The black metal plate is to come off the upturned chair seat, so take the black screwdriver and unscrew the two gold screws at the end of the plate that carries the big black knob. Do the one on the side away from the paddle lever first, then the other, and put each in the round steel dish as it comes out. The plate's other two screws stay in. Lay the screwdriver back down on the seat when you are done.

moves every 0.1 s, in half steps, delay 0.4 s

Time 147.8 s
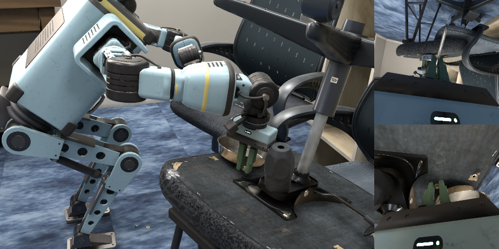C526 R540644477490599499419492558013e468584477 L520641569529550419594500534004e489620690

R507492552497526494500
R505506559497524494500
R505518557499520496500
R504526552497516497500
R501532541499510499500
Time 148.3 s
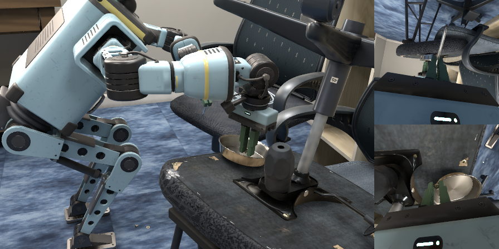C526 R541635483494600498429497571013e468583477 L520641569529550419594500534004e489620690

R497536528
R497534517501502499500
R497530508
R497520503
R500512500
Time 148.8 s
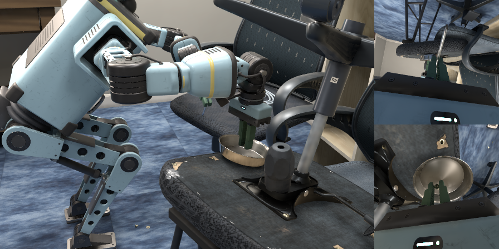C526 R542640498497600496443501582013e470585477 L520641569529550419594500534004e489620690

hold
hold
hold
R500502500500500500513
hold
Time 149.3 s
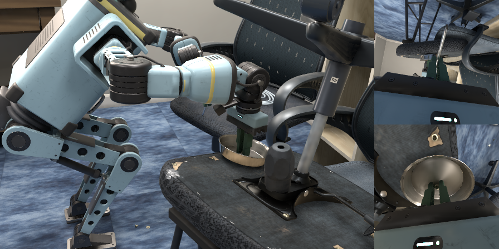C526 R542646499498600497443501582013e470585477 L520641569529550419594500534004e489620690

hold
hold
hold
hold
R500500500
